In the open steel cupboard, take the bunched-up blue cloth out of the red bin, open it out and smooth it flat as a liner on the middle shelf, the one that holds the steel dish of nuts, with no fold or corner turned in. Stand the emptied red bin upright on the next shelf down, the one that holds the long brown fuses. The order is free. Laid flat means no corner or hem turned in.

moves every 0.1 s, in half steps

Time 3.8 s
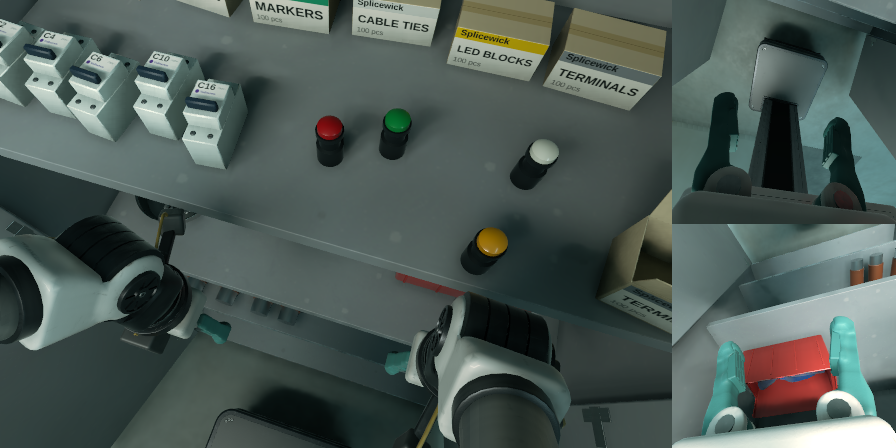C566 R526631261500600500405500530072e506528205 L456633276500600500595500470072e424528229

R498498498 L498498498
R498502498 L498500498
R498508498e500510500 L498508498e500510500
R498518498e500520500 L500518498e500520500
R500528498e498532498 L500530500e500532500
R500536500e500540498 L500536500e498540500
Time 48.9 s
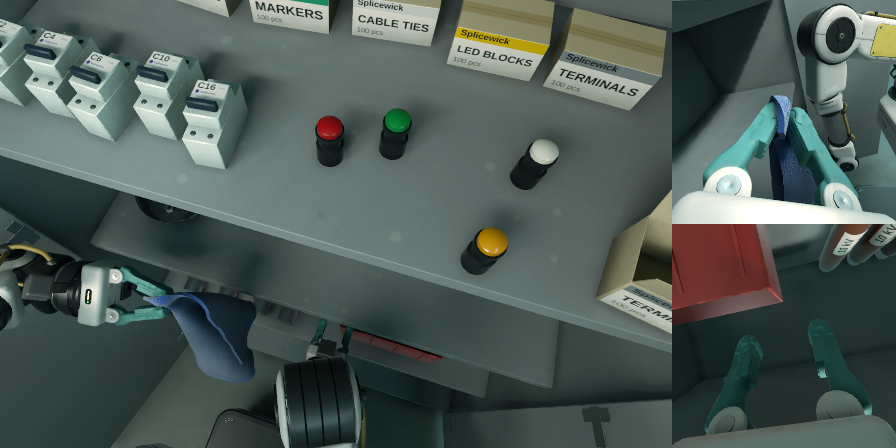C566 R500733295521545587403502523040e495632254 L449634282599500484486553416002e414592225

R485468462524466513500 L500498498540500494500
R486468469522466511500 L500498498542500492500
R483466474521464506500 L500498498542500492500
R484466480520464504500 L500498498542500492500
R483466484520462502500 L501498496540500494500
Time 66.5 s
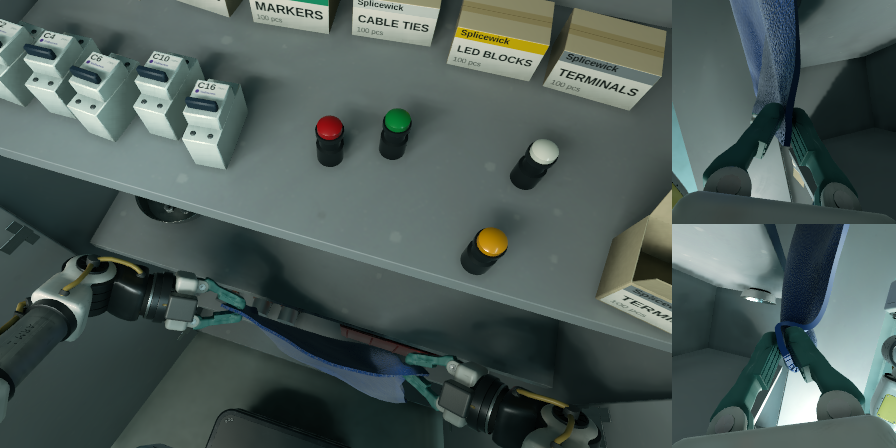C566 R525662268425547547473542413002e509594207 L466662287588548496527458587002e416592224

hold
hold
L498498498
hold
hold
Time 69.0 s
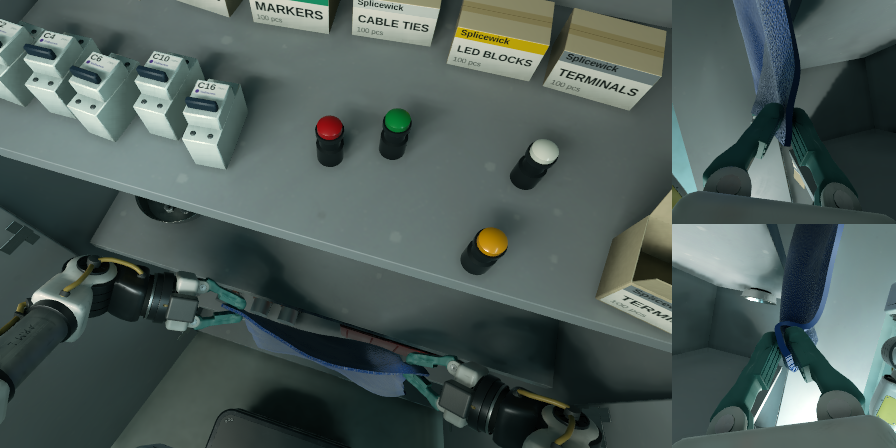C566 R525662268426548547473543414002e509594206 L466662287588548496527458587002e416592224

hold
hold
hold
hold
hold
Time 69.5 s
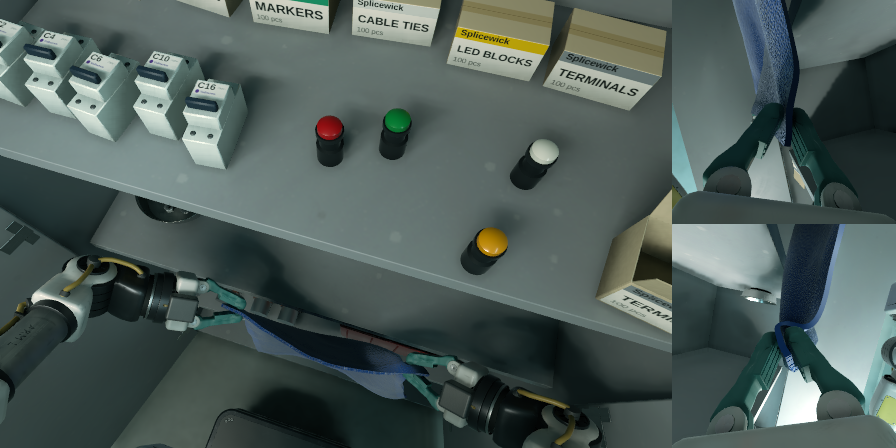C566 R525662268426548547473543414002e509594206 L466662287588548496527458587002e416592224

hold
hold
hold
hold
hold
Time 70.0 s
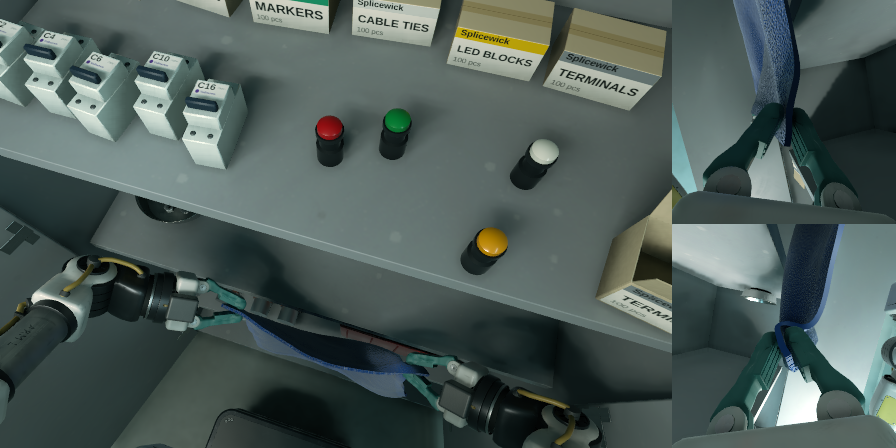C566 R525662268426548547473543414002e509594206 L466662287588548496527458587002e416592224

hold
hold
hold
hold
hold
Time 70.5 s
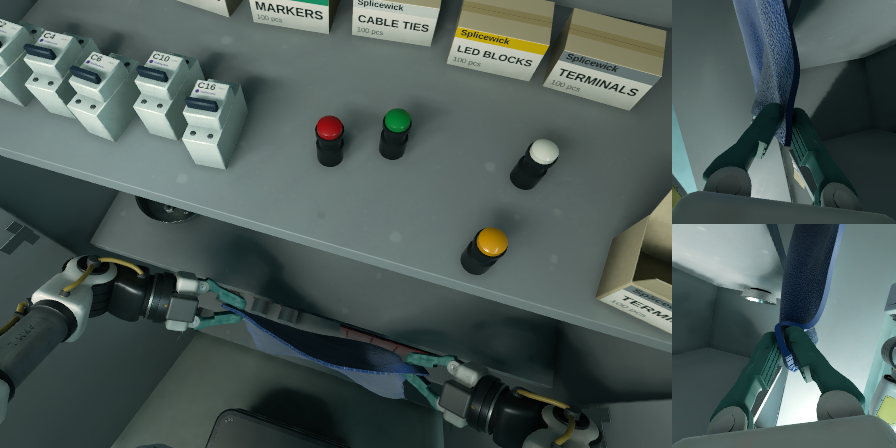C566 R525662268426548547473543414002e509594206 L466662287588548496527458587002e416592224

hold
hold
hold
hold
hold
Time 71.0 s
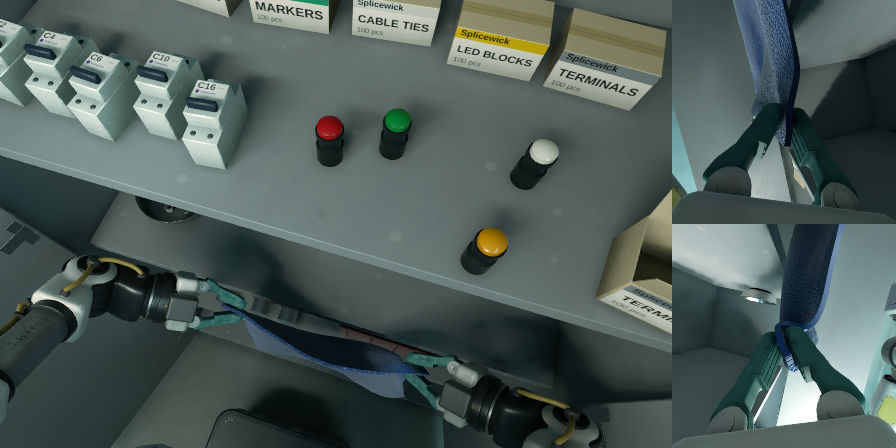C566 R525662268426548547473543414002e509594206 L466662287588548496527458587002e416592224

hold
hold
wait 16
R510506531507506487500 L508508532513494507500
R522514564512512474500 L517516565526486513500
R529520588515518464500 L525522589535482519500
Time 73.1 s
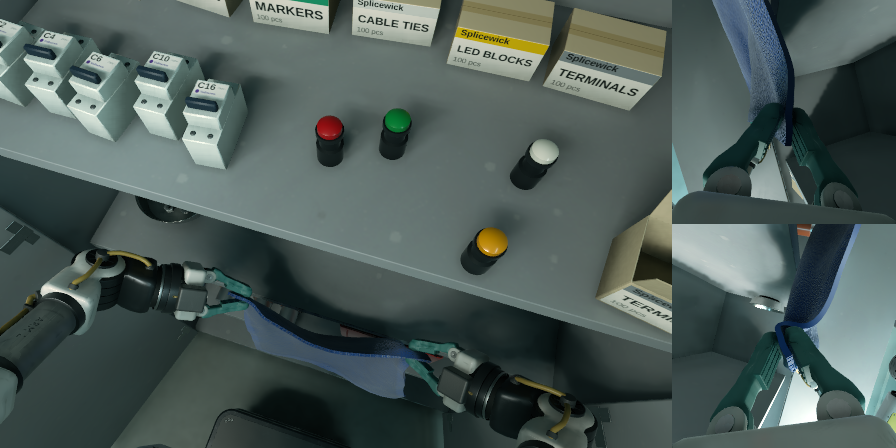C566 R527664275432552552474549417002e509594208 L468664294585552505525451584002e417592226

R531520590516520462500 L524520593537480520500
R533520588517522465500 L522518592535480519500
R532520590515520466500e488510538 L522520592533480519500
R534522595513518468500 L525522597529482518500
R534522601508518471500 L528524604523482517500
